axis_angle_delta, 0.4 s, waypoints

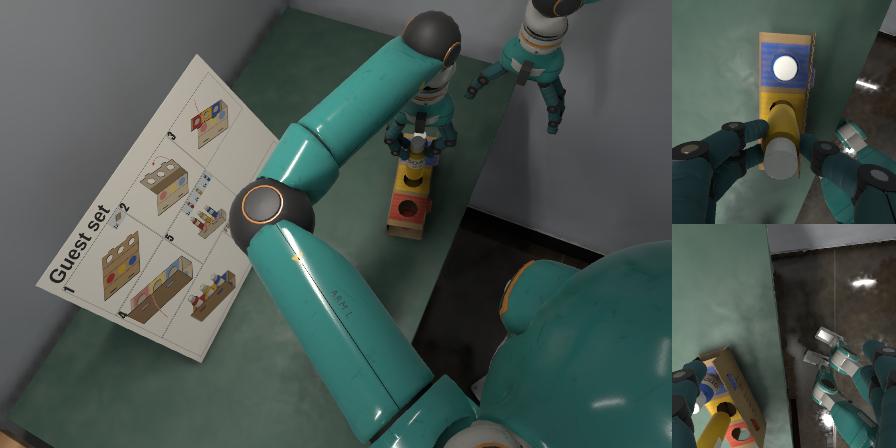R 425 -222 156, 0 0 -100, -89 -45 -1, 126, tips 0 -75 145, 12 73 147, -12 74 147. L 462 -50 143, -1 0 -100, -73 -68 1, 22, tips 0 19 145, 12 -20 147, -12 -20 146. Base. Camera 138 277 828, 39 -18 -90, -57 -82 -8

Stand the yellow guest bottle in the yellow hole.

right position: 0.0 0.0 0.0; thumb: 0.0 0.0 0.0; index: 0.0 0.0 0.0; middle: 0.0 0.0 0.0
left position: -0.3 0.2 -2.2; rotation: -0.61 -0.72 0.33 0.1; gripper: 0.8; thumb: 0.0 -1.3 -0.5; index: 0.0 1.2 -0.3; middle: 0.0 1.0 -0.3
base: 0.0 0.0 0.0
